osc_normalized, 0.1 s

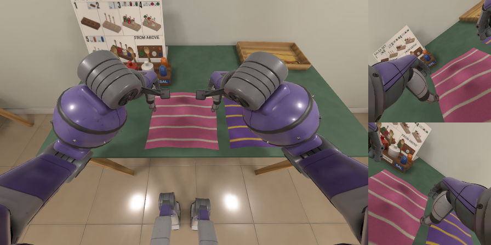R 443 -99 128, 10 0 -99, 99 -1 10, 63, tips 15 8 124, 21 86 125, 4 86 125, -12 86 122. L 445 101 129, 11 -1 -99, -99 0 -11, 63, tips 15 -8 124, 21 -86 126, 4 -86 125, -12 -86 121. Base. Head 0 60. Camera 160 0 453, 50 0 -87, 0 -100 0

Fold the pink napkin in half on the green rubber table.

[0.000, 0.000, 0.000, 0.000, 0.000, 0.000, -0.32, 0.000, 0.000, 0.000, 0.000, 0.000, 0.000, 0.000, 0.000, 0.000, 0.000, 0.000, 0.000, 0.000, 0.000, 0.000, 0.000, 0.000, 0.000, -0.32, 0.000, 0.000, 0.000, 0.000, 0.000, 0.000, 0.000, 0.000, 0.000, 0.000, 0.000, 0.000, -0.008, 0.028, 0.000, 0.000, 0.000]
